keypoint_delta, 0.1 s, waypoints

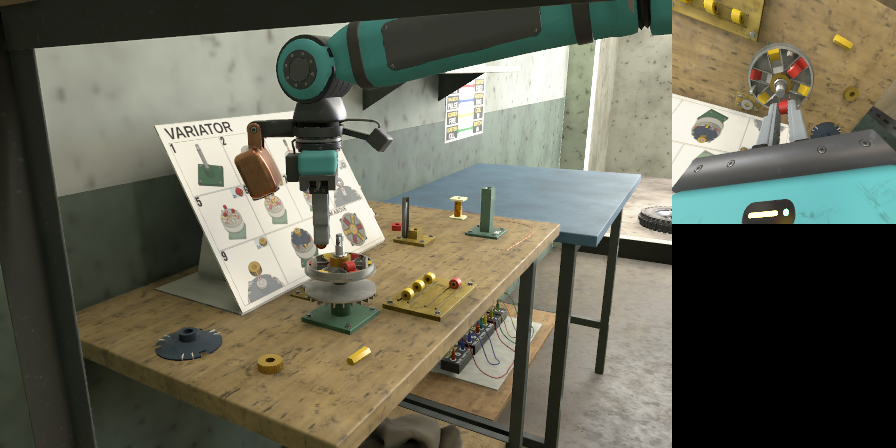R -25 215 747, 0 100 0, -3 0 -100, 12. Camera 344, -1 26 97, 100 2 0

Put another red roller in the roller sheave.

R500520500500500496500500505
